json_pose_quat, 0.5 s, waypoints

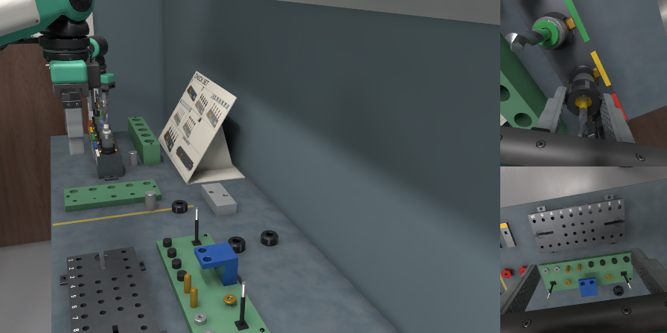R 460 -424 334, 0 0 -100, 0 100 0, 110. L 577 432 148, 0 0 -100, -78 62 0, 41. Base. Camera 436 -1146 568, 39 84 -38, 91 -40 6
{"right": {"position": [0.460, -0.424, 0.334], "rotation": [0.002, 0.000, 1.000, 0.000], "gripper": 0.110}, "left": {"position": [0.577, 0.432, 0.148], "rotation": [0.000, -0.435, 0.900, -0.001], "gripper": 0.041}, "base": [0.000, 0.000, 0.000]}

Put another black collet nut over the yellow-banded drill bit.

{"right": {"position": [0.461, -0.424, 0.334]}, "left": {"position": [0.578, 0.432, 0.146], "rotation": [-0.002, 0.031, 1.000, -0.001], "gripper": 0.031}}
